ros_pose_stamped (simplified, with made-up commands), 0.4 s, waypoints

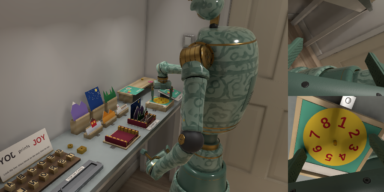R 390 -272 853, -1 0 -100, -84 -55 1, 110. L 212 145 720, 33 -91 -25, -65 -41 64, 110. Base. Camera -226 1226 1508, 42 -83 -37, -89 -46 4
right_pose: {position: {x: 0.3905, y: -0.2717, z: 0.8531}, orientation: {x: 0.880, y: -0.475, z: -0.004, w: 0.003}}
right_gripper: {position: 0.1100}
left_pose: {position: {x: 0.2125, y: 0.1454, z: 0.7198}, orientation: {x: 0.766, y: -0.194, z: 0.344, w: 0.507}}
left_gripper: {position: 0.1100}
base: {forward: 0.0000, left: 0.0000, turn_left: 0.000}

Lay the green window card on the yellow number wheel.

right_pose: {position: {x: 0.4312, y: -0.2689, z: 0.8916}, orientation: {x: 0.844, y: -0.537, z: 0.000, w: 0.002}}
right_gripper: {position: 0.0990}
left_pose: {position: {x: 0.2122, y: 0.1456, z: 0.7195}, orientation: {x: 0.766, y: -0.194, z: 0.344, w: 0.507}}
base: {forward: 0.0000, left: -0.0002, turn_left: 0.000}
